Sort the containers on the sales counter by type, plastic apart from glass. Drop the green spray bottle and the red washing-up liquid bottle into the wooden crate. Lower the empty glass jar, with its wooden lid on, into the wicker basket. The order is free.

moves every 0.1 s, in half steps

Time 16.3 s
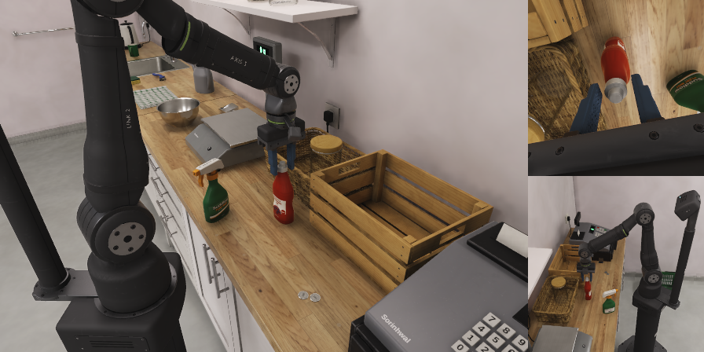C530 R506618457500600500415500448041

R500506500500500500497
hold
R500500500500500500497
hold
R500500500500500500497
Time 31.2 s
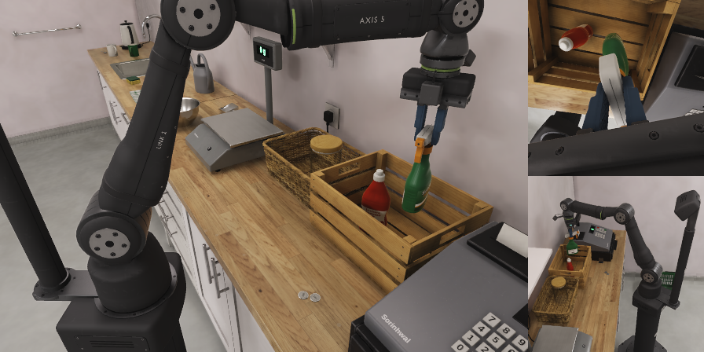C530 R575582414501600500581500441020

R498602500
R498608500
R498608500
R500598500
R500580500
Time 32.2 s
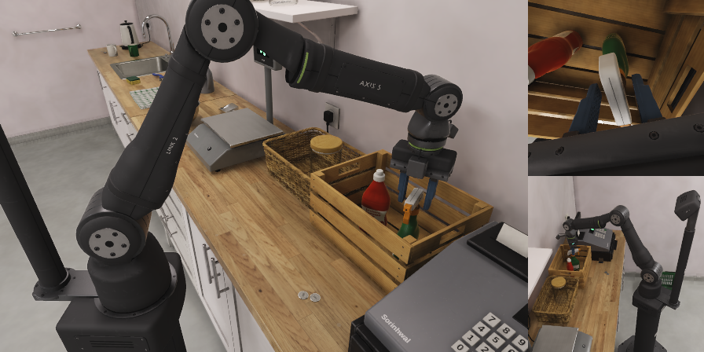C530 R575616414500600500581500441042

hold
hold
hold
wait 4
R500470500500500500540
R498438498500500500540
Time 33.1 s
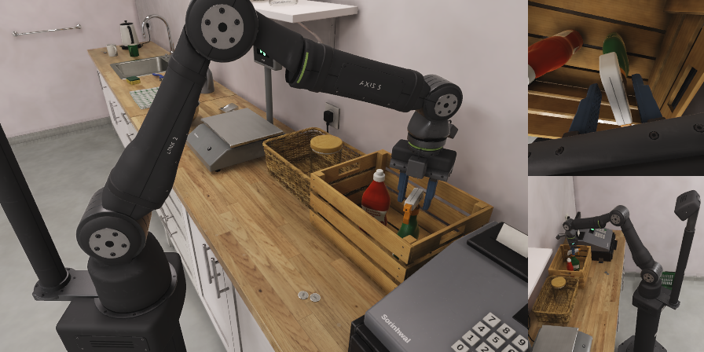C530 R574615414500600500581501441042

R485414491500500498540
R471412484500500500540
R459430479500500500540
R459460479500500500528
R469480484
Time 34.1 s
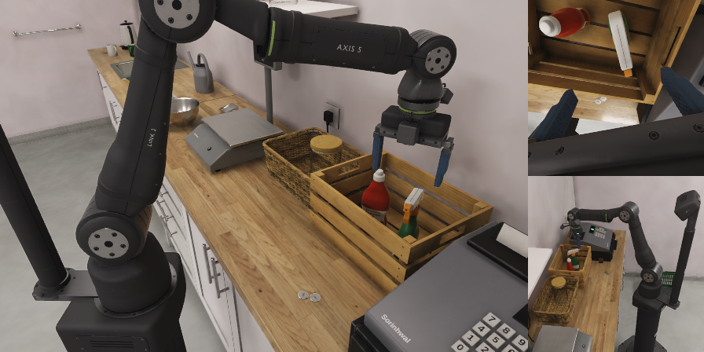C530 R566595409500600500581500441110

hold
hold
hold
hold
hold
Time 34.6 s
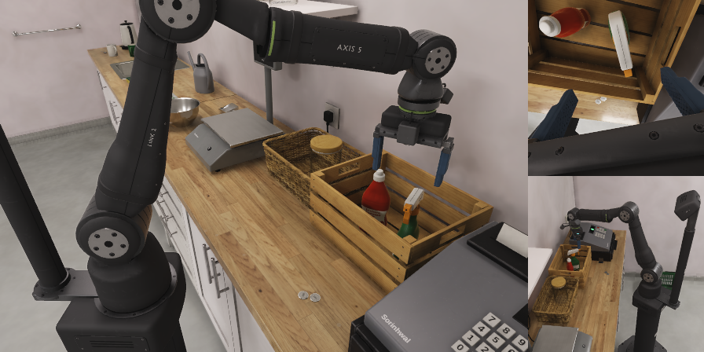C530 R566595409500600500581500441110

done
